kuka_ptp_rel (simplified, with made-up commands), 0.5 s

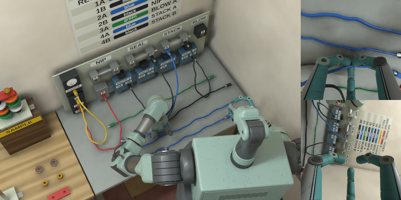R joints -14 30 -18 133 55 -22 -1, 404 -92 271, 75 67 0, 20 -22 95, 29, tips 0 -23 132, 20 11 133, -20 11 133. L joints 23 26 -37 96 77 -123 52, 430 211 15, 0 0 -100, -89 45 0, 4, tips 0 11 132, 9 -4 132, -9 -5 133. Torso joints 509. Base. Camera -430 302 1761, 51 -4 -86, -8 -100 -1

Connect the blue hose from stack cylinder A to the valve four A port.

R: PTP_REL {A1 0.00, A2 0.02, A3 -0.02, A4 -0.03, A5 0.01, A6 0.06, A7 -0.04}
R: GRIP(29.8)
L: PTP_REL {A1 -0.38, A2 -5.88, A3 -1.99, A4 0.78, A5 -1.67, A6 -4.70, A7 11.94}
L: GRIP(0.0)
